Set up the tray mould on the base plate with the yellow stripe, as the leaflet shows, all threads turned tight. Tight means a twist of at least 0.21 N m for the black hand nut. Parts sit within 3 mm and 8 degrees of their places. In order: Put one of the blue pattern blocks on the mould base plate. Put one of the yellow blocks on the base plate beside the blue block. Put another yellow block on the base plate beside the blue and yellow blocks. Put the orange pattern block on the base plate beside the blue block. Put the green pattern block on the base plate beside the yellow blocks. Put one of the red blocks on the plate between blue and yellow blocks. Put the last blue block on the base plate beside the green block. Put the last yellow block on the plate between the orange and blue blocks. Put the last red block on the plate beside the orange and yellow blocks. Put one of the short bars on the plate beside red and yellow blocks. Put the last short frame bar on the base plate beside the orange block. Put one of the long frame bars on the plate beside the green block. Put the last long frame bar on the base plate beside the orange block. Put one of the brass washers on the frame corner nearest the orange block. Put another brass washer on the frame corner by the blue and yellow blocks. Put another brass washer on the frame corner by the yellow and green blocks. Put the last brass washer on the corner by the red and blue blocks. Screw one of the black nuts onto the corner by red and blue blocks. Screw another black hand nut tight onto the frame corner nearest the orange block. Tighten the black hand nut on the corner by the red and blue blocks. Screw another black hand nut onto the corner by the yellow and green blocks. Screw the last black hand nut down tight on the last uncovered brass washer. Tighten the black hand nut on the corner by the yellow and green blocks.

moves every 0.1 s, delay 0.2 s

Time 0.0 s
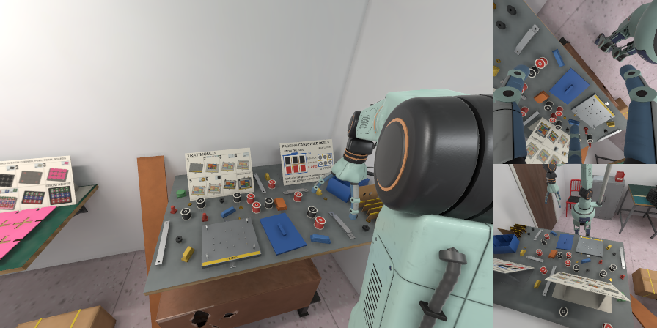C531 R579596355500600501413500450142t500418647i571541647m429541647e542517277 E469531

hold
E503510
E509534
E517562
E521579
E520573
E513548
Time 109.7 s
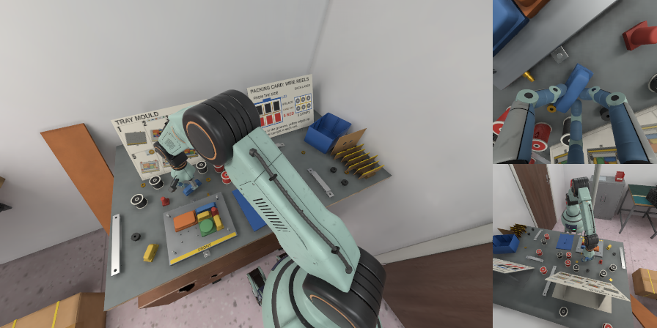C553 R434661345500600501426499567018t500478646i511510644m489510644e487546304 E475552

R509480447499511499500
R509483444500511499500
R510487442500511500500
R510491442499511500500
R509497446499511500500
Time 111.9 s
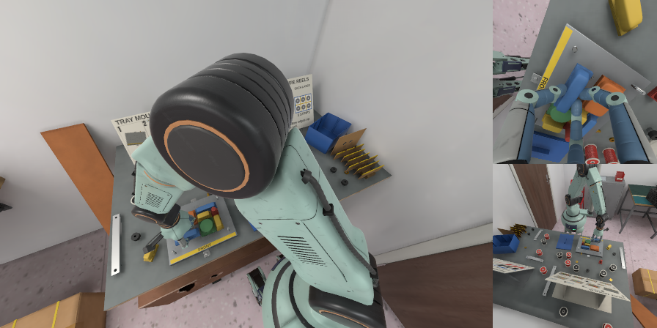C553 R441656291499600500460500592018t500478646i511510644m489510643e494524278 E475552

R500505501
R500505500500500500500
R500505499
R500505500
R500505500
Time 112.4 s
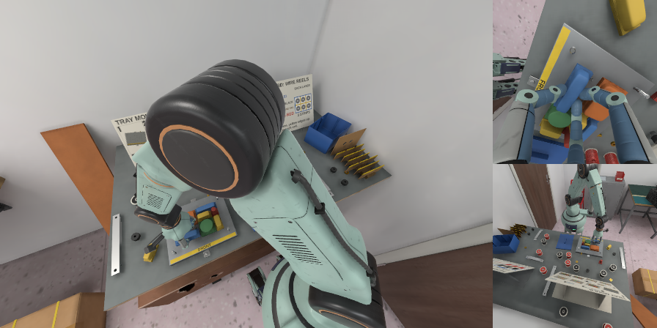C553 R441659291499600499461500592018t500478646i511510644m489510643e492526279 E475552

R501504500
R501504500
R500504500
R500504500
R500504500
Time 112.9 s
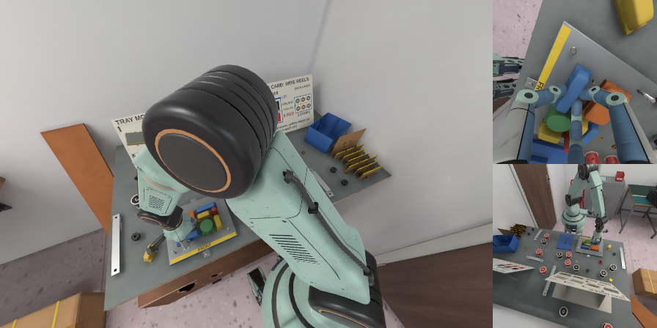C553 R441661291499600500461500592018t500478646i511510644m489510643e491527280 E475552

R500503500
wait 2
R500500500t500507497i497495498m502496498
Rt500502499i499498499m501499499
Rt500499500i501501500m499501500
Rt500497500i503502500m497502500
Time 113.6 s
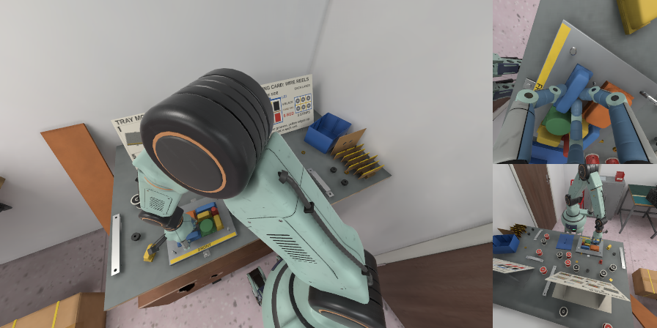C553 R441663292499600500461500592018t500477646i511510644m489510643e490528280 E475552

Rt500495500i505502500m495502500
Rt500494500i511504502m490504502
Rt500497500i510503502m490503503
Ri508502502m492502502
Rm495501501
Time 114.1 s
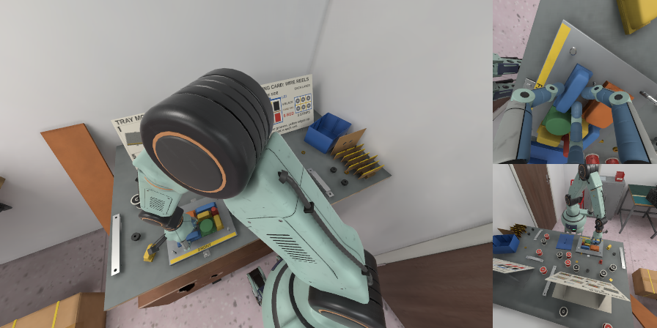C553 R441663292499600500461500592030t500472646i516512644m484512644e490528280 E475552

Ri503500501m497500501
hold
hold
R500487500t500512500i490494500m510494500
R498473500500501500500
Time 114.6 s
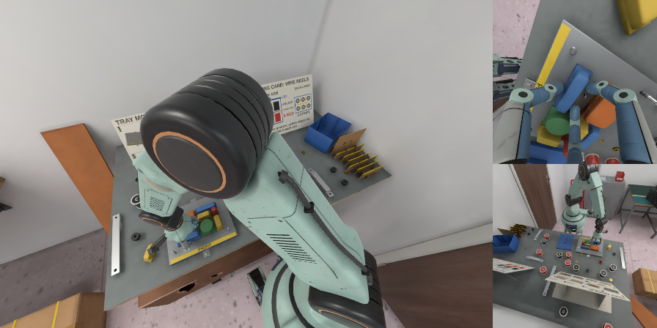C553 R441663292499600500461500592042t500471646i525514646m475514646e490528280 E475552

R487467498500507500500t500503500i498499500m502499500
R472470495500515499500t500504498i494497497m506496497
R454481492500520499500t500503500i497499500m503499500
R442493489500523499500t500504499i495497499m505497499
R442509489500524499500t500505498i493496497m507496497
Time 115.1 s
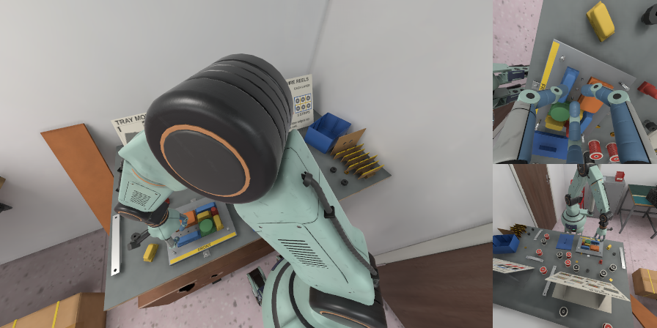C553 R433649290499600500475500597021t500481646i516509645m484509646e493524277 E475552

R451521491501522500500t500499501i501500501m499501501
R469525494501515501500t500501500i499499500m502499500
R486523497500508501500t500505498i495497497m505497497
R496514500500504501500t500500501i502501501m498501501
hold
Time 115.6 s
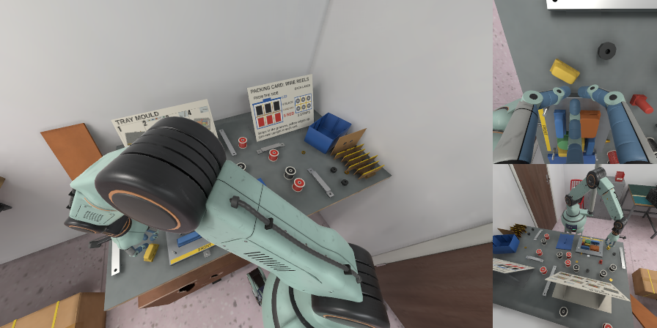C553 R409656286501600500511500599013t500484646i512507645m488507645e477538275 E475552

Rt500496502i505503503
hold
Rt500496499
Rt500496499
Rt500491503
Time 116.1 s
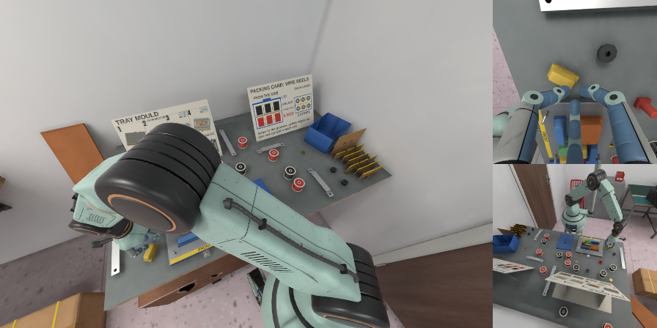C553 R408659286500600500513500599017t500483647i514508647m486508646e475541275 E475552

Rt500491502
Rt500491502
Rt500491502
Rt500491501
Rt500490501
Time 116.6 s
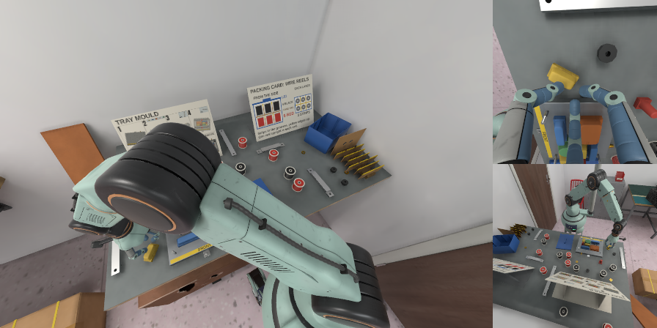C553 R408659286500600500513500599025t500471649i514508647m486508646e475541275 E475552

Rt500490501
Rt500490501
Rt500490500
Rt500490500
Rt500490500
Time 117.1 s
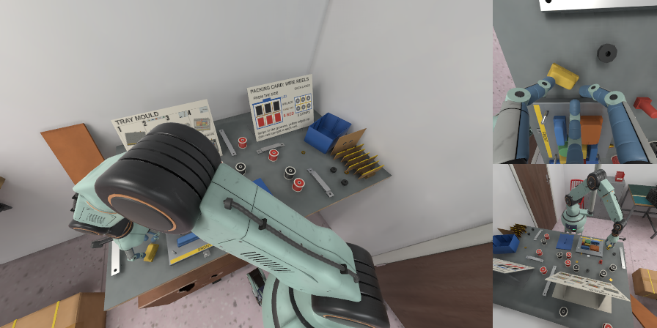C553 R408659286500600500513500599036t500455651i514508647m486508646e475541275 E475552

Rt500497498
Rt500490499
Rt500490499
Rt500490499
Rt500491498
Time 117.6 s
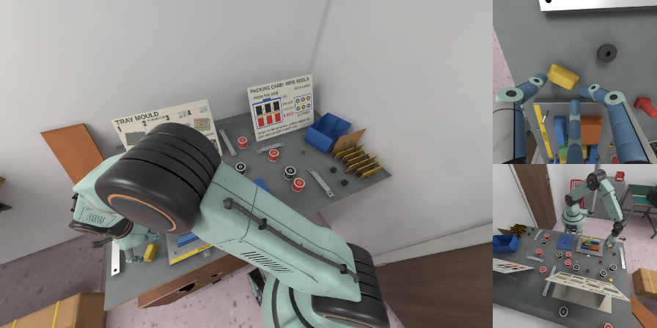C553 R408659286500600500513500599045t500441650i514508647m486508646e475541275 E475552

Rt500492498
Rt500494498
hold
hold
Rt500499500
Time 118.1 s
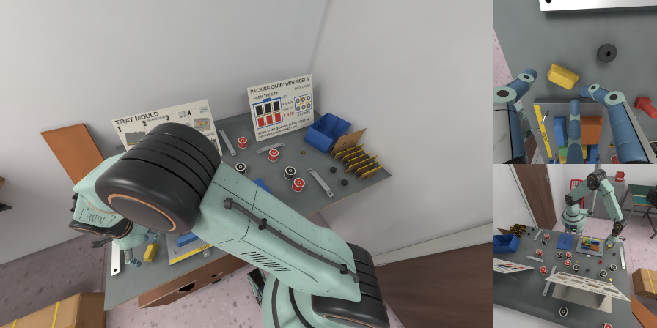C553 R408659286500600500513500599054t500428647i514508647m486508646e475541275 E475552

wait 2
R500506500500499500500
R500511500
R500515500
R500515500
R500514500
R500509500
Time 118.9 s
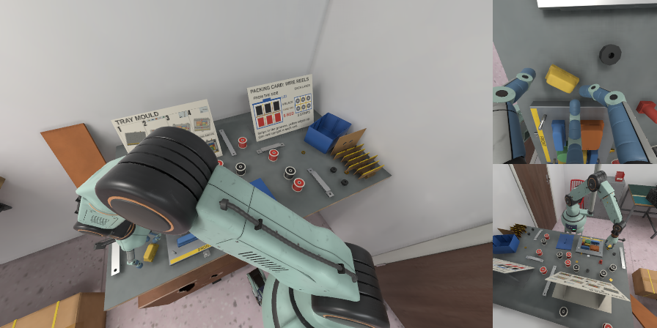C553 R408662286500600500512500599055t500427647i514508647m486508646e473543275 E475552

R500505500
R500502500
hold
hold
hold
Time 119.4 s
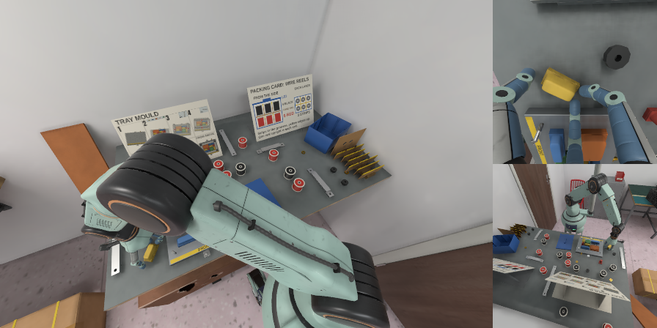C553 R408667286500600500512500599055t500427647i514508647m486508646e471545276 E475552

Rt500511502i497498500m503498500
hold
Rt500510501
Rt500506500i497499500m503498500
Rt500505500i497499500m503498500
Rt500505499i497498500
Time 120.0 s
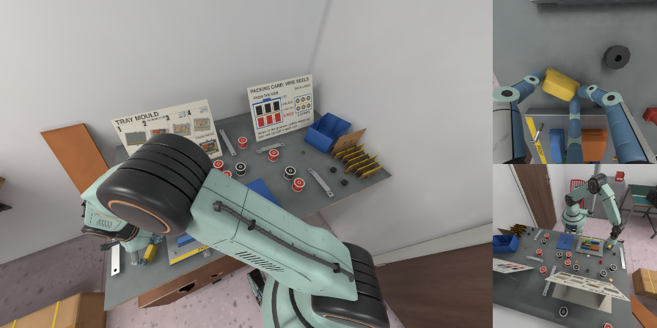C553 R408667286500600500512500599043t500439648i512506647m489506646e471545276 E475552

Rt500505499i497498500m503498500
Rt500506499
Rt500508499i497498499m503498500
Rt500510500i496497499
Rt500512499m503497499
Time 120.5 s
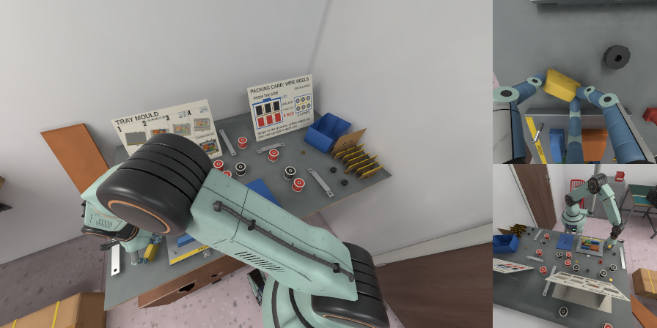C553 R408667286500600500512500599035t500444647i509505647m491505647e471545276 E475552

Rt500512499i496495497m504495497
R500499500t500512499i496494497m504494497
R500492501t500512499i496493497m504493497
R501482501500497500500
R504473501499485500500
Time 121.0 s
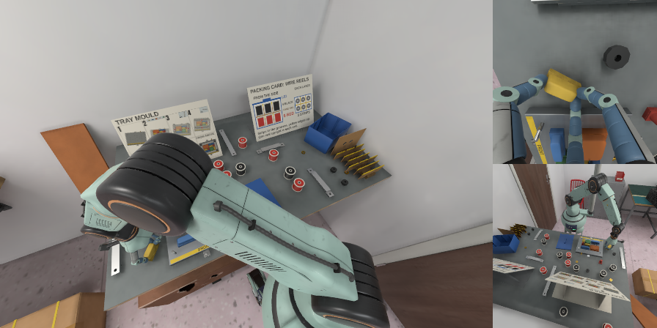C553 R408666286500600500512500599034t500446647i508506648m492506648e471545276 E475552

R507467502499472500500
R511469504500462500500
R516475506500456499500
R518482507500452499500
R519489507499453500500
